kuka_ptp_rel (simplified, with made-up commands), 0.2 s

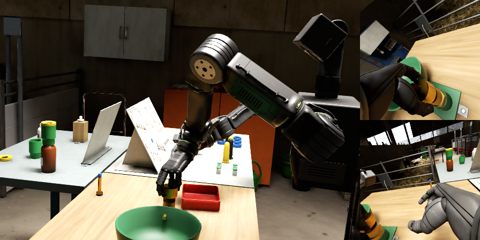R joints 91 58 -110 128 19 -28 136, 480 -55 962, 4 82 -58, 100 -5 0, 27, tips 12 12 104, 12 66 105, 5 36 62, -8 33 56, -18 33 50. L joints 128 8 -141 115 95 -72 154, 454 129 921, -1 0 -100, -42 -91 0, 53, tips 13 -6 105, 20 -71 105, 5 -72 105, -8 -34 54, -18 -33 49. Torso joints 682. Base. Camera 122 1198 1339, 28 -94 -18, -95 -29 6

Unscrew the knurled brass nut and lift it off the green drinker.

R: PTP_REL {A1 0.03, A2 0.05, A3 -0.02, A4 -0.02, A5 0.03, A6 0.07, A7 -0.02}
R: GRIP(26.8)
L: PTP_REL {A1 0.16, A2 7.74, A3 0.04, A4 7.65, A5 -17.89, A6 4.39, A7 -11.51}
L: SET_little({little_x 0.1, little_y 0.1, little_z 1.5})
